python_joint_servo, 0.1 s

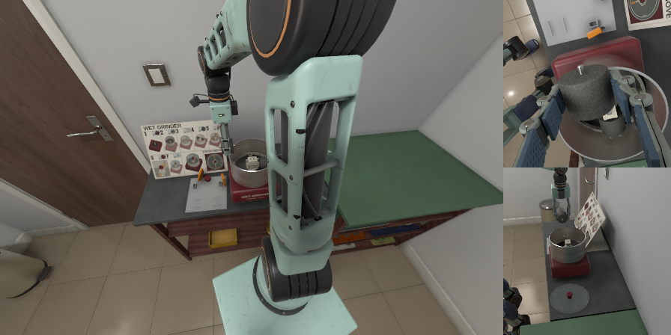R joints 16 14 17 102 -5 65 -71, 476 -13 296, -1 0 -100, 96 -28 -1, 56. Torso joints 378. Base. Camera -8 103 713, 61 -28 -75, -41 -91 0
arm.servo_j([0.281, 0.244, 0.297, 1.779, -0.083, 1.136, -1.244])
arm.gripper.move(0.056)
torso.move(0.378)
base.move(0.000, 0.000, 0.000)

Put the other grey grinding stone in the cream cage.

arm.servo_j([0.337, 0.272, 0.266, 1.793, -0.087, 1.094, -1.328])
arm.gripper.move(0.047)
